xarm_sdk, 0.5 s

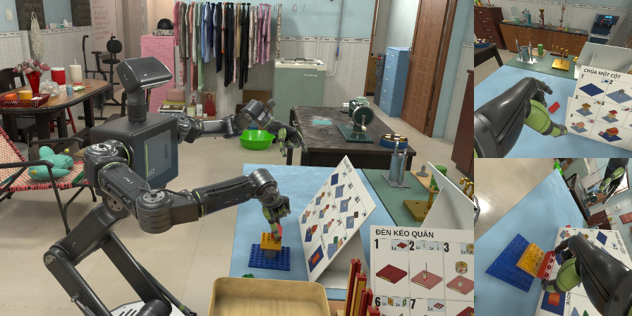R 547 -39 112, 29 7 -95, -23 97 0, 39, tips 14 9 124, 15 81 125, 7 45 63, -10 43 55, -22 42 50. L 499 311 248, 50 -41 -76, -64 -77 -1, 53, tips 15 0 125, 15 -94 125, 6 -43 74, -10 -40 66, -21 -39 59. Base. Camera 850 -1145 739, -35 88 -33, 92 38 3
right.set_servo_cartesian([546.9, -38.9, 112.2, 179.8, 17.7, -166.5])
right.set_gripper_position(348)
right.move_thumb(14.4, 8.7, 124.2)
right.move_index(14.8, 81.2, 125.1)
right.move_middle(6.6, 44.8, 62.7)
right.move_ring(-10.4, 43.1, 55.5)
right.move_little(-22.2, 42.1, 50.4)
left.set_servo_cartesian([498.8, 311.4, 248.3, -179.6, -40.1, -40.2])
left.set_gripper_position(472)
left.move_thumb(15.1, -0.3, 124.8)
left.move_index(15.1, -93.8, 125.4)
left.move_middle(6.1, -43.2, 74.4)
left.move_ring(-10.0, -40.4, 66.0)
left.move_little(-21.2, -39.4, 59.3)
base.move(0.0, 0.0, 0.0)

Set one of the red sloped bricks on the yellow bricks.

right.set_servo_cartesian([546.2, -36.2, 109.3, 179.8, 17.7, -165.6])
right.set_gripper_position(216)
right.move_thumb(15.9, 32.2, 121.1)
right.move_index(17.0, 58.2, 121.2)
right.move_middle(6.6, 45.0, 63.4)
right.move_ring(-10.7, 43.4, 55.4)
right.move_little(-21.8, 42.1, 50.3)
left.set_servo_cartesian([498.8, 310.9, 248.9, -179.6, -40.1, -40.3])
left.set_gripper_position(470)
left.move_thumb(15.8, -0.7, 125.2)
left.move_index(15.1, -94.4, 125.4)
left.move_middle(6.1, -43.2, 74.5)
left.move_ring(-10.0, -39.8, 66.4)
left.move_little(-20.9, -39.5, 59.3)
base.move(0.2, -0.1, 0.0)
